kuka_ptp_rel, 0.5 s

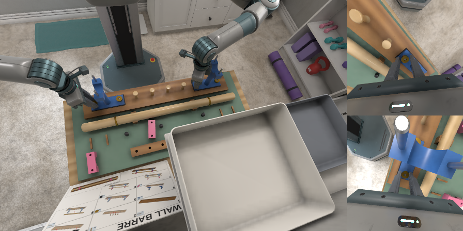R joints 74 50 -86 122 -100 79 150, 499 -194 65, 0 17 -99, 98 20 3, 26. L joints 73 54 -84 122 -107 98 124, 497 316 65, 0 17 -99, -84 53 9, 35. Torso joints 651. Base. Camera 838 16 772, -27 18 -95, 25 96 11

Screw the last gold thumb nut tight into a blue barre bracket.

R: PTP_REL {A1 0.09, A2 0.01, A3 0.05, A4 0.04, A5 0.11, A6 0.07, A7 0.01}
R: GRIP(0.0)
L: PTP_REL {A1 -0.82, A2 0.04, A3 1.27, A4 -0.10, A5 0.13, A6 0.56, A7 24.15}
SET_torso({t1 -1.0})
